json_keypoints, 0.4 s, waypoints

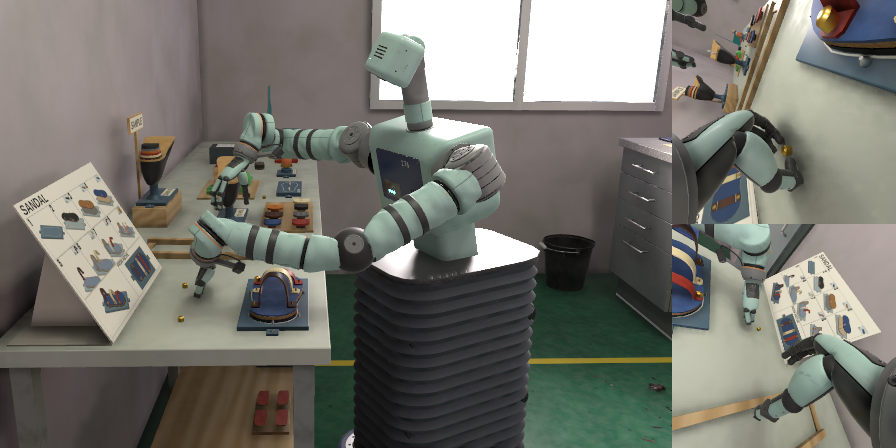R 469 -233 152, 0 0 -100, 95 30 0, 71, tips 13 -3 104, 18 81 105, 3 81 106. L 615 -58 -1, 31 -14 -94, 43 90 0, 13, tips 14 -21 90, 14 -57 91, 5 -36 62. Base. Camera 1001 1307 548, -45 -85 -27, -88 47 1
{"right": {"points": [468.5, -233.3, 272.4, 425.4, -246.4, 152.2, 512.1, -219.3, 152.6], "thumb": [12.6, -2.5, 104.4], "index": [17.8, 81.0, 105.3], "middle": [3.3, 80.8, 105.6]}, "left": {"points": [578.2, -40.8, 111.8, 622.3, -43.0, -1.0, 608.2, -72.9, -1.1], "thumb": [14.2, -21.1, 90.3], "index": [14.4, -57.2, 90.9], "middle": [5.2, -36.3, 62.0]}, "base": [0.0, 0.0, 0.000]}

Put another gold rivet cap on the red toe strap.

{"right": {"points": [469.1, -233.3, 272.1, 426.1, -246.3, 152.0, 512.6, -219.3, 152.2], "index": [17.8, 81.1, 105.3], "middle": [3.3, 81.0, 105.6]}, "left": {"points": [578.5, -40.7, 110.6, 621.3, -45.6, -2.2, 610.0, -69.5, -2.3], "thumb": [14.2, -26.1, 90.3], "index": [14.4, -53.2, 91.9], "middle": [5.2, -36.3, 62.2]}, "base": [-0.1, 0.0, 0.000]}
